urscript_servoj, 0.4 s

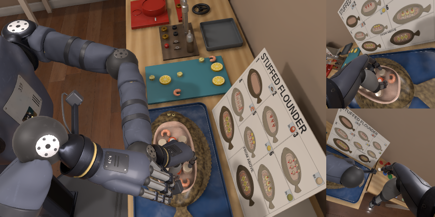R joints 105 66 -70 123 -97 95 -124, 458 -261 310, 0 0 -100, 100 0 0, 96, tips 15 -12 123, 21 106 124, 4 106 125, -13 107 122, -28 104 102. L joints 82 -14 -90 67 49 -107 117, 540 -123 71, 1 0 -100, -76 -65 -1, 23, tips 15 -21 124, 15 -73 126, 6 -45 65, -10 -42 57, -22 -41 52. Torso joints 644. Base. Camera 565 -485 824, -9 62 -78, 99 0 -11
servoj([1.8348, 1.1470, -1.2159, 2.1501, -1.6971, 1.6579, -2.1711]) # right
rq_move(0) # right
set_thumb([0.015, -0.012, 0.123]) # right
set_index([0.021, 0.106, 0.124]) # right
set_middle([0.004, 0.106, 0.125]) # right
set_ring([-0.013, 0.107, 0.122]) # right
set_little([-0.028, 0.104, 0.102]) # right
servoj([1.4226, -0.2461, -1.5780, 1.1679, 0.8542, -1.8640, 2.0437]) # left
rq_move(194) # left
set_thumb([0.015, -0.021, 0.124]) # left
set_index([0.015, -0.073, 0.126]) # left
set_middle([0.006, -0.045, 0.065]) # left
set_ring([-0.010, -0.042, 0.057]) # left
set_little([-0.022, -0.041, 0.052]) # left
set_torso([0.644])
set_base([0.000, 0.000, 0.0000])

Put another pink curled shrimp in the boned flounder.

servoj([1.8297, 1.1448, -1.2047, 2.1474, -1.6962, 1.6648, -2.1733]) # right
servoj([1.5733, 0.0495, -1.6791, 1.5332, 1.0397, -1.8340, 2.1446]) # left
set_middle([0.006, -0.044, 0.073]) # left
set_ring([-0.010, -0.039, 0.064]) # left
set_little([-0.021, -0.040, 0.058]) # left
set_torso([0.642])
set_base([0.000, 0.000, 0.0001])
